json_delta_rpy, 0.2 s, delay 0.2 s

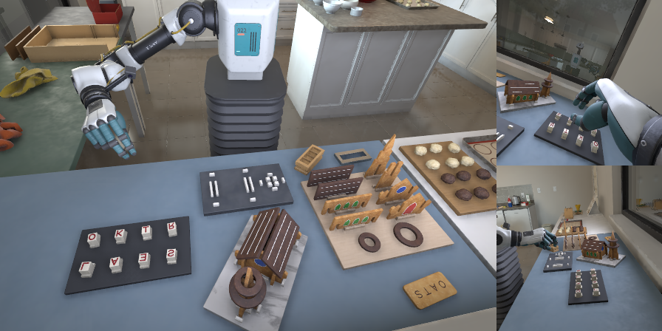R 544 -300 205, 46 47 -75, 81 13 58, 16, tips 15 32 125, 24 62 125, 6 63 126, -10 40 66, -22 39 60. Base. Camera 1021 -71 624, -71 7 -70, 6 100 4

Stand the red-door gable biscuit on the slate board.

{"arm": {"position": {"x": 0.2, "y": -0.3, "z": -0.1}}, "base": {"forward": -3.9, "left": 16.4, "turn_left": 0.3}}
